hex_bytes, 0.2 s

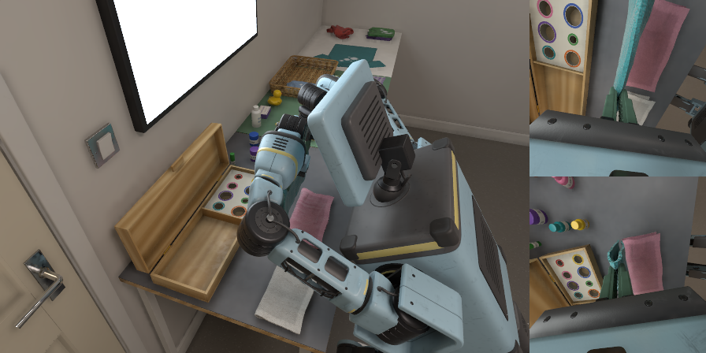R 121 705 969, -8 100 3, 93 8 -35, 4. L 51 705 795, -8 100 4, 94 9 -34, 6. Base. Camera 899, -1 64 77, 100 2 0

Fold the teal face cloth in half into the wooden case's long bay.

800800800800800800FC3800800800800800800EF38007FA800
